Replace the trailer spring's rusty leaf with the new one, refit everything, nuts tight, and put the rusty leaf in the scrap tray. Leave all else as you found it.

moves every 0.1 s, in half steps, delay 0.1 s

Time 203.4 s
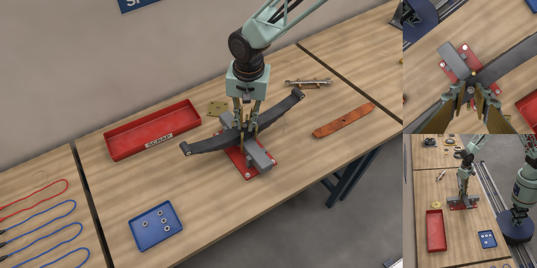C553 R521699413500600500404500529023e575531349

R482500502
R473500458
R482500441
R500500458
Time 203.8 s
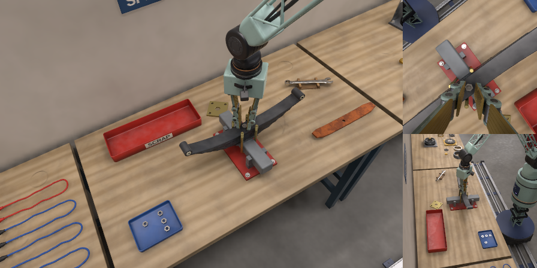C553 R518699408500600500404500529023e573530347

R516500498
R526498544
R516500559
R499500540
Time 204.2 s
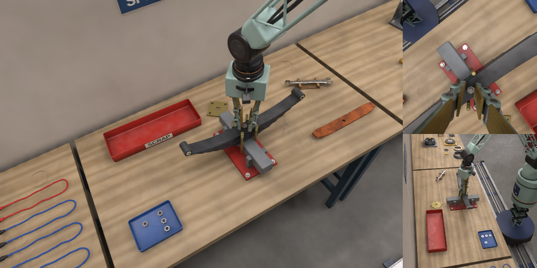C553 R521699413499600500404500529023e575531349

R484500502
R474502456
R482500441
R500500458
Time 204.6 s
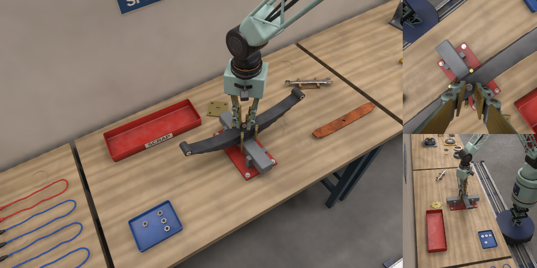C553 R518699408500600500404500529023e573530347

R518500498
R527498542
R525500556
R517500537
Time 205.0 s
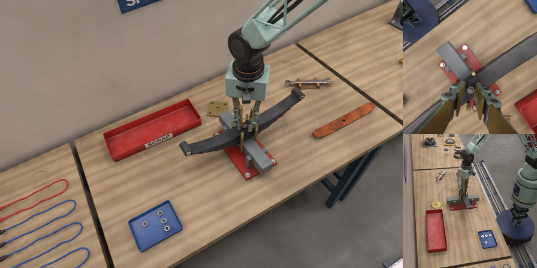C553 R521699413499600500404500529024e575530349

hold
hold
hold
R495500493
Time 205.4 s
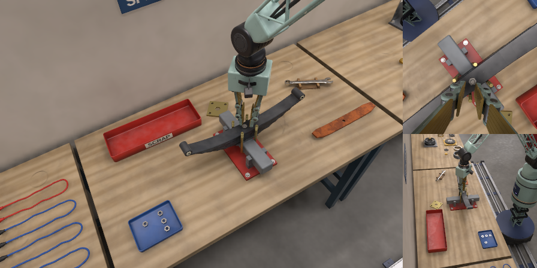C553 R522699415499600500404499529024e575531350

R487500488
R487502480
R491502479
R496500485
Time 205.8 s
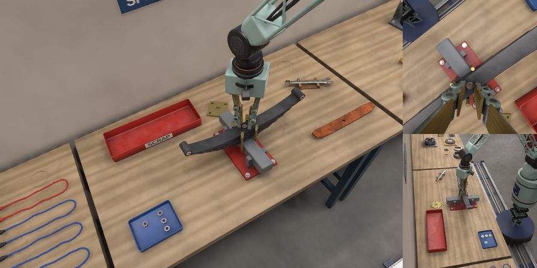C553 R520699411500600500404500529022e574531348

hold
hold
hold
R500502500500524500500
R500504500500546500477
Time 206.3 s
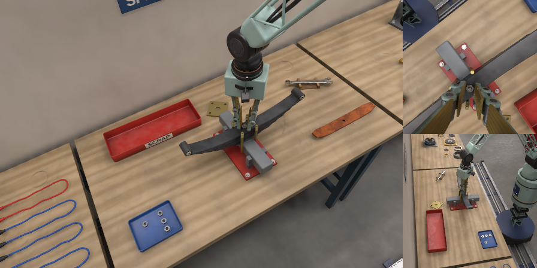C553 R520699411500600500405500531022e573530348

R500502500500536500500
hold
R500500500
hold
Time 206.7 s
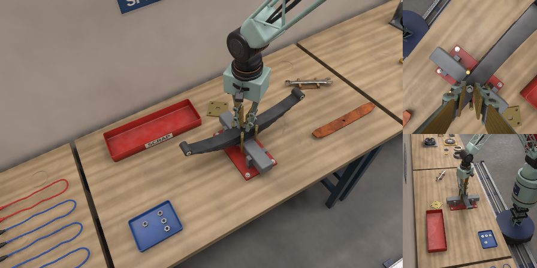C553 R520700411500600500413500550016e574530348

hold
hold
hold
R500500500500534500500
R500500500500566500500
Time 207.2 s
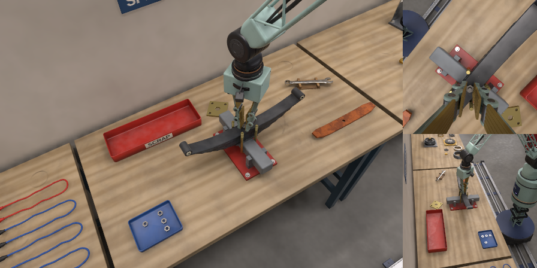C553 R520700411500600500418500558016e573530348

R500500500500580500500
R500500500500580500500
R500500500500580500500
R500500500500582500500
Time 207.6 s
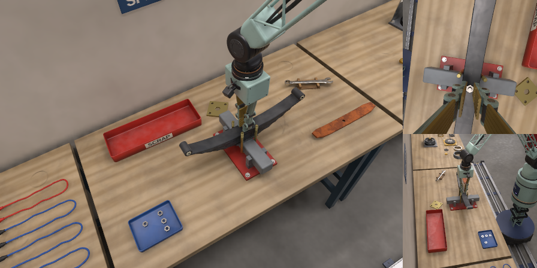C553 R520700411500600500464500593016e573530348

R500500500500582500500
R500502500500582500500
R500502500500582500500
R500502500500582500500
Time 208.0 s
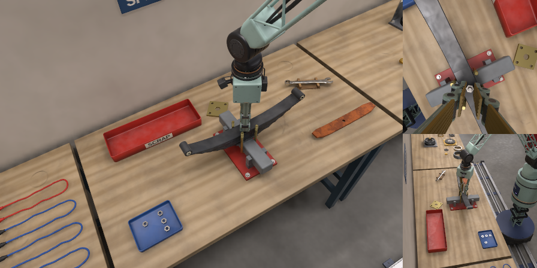C553 R520700411500600500524500597018e573530348

R500502500500576500500
R500500500500546500500
hold
hold
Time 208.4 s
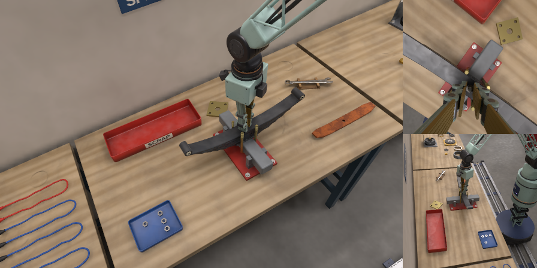C553 R520700411500600500557500582016e573531348

hold
R500500502500532500500
R500500500500566500500
R500500500500558500500
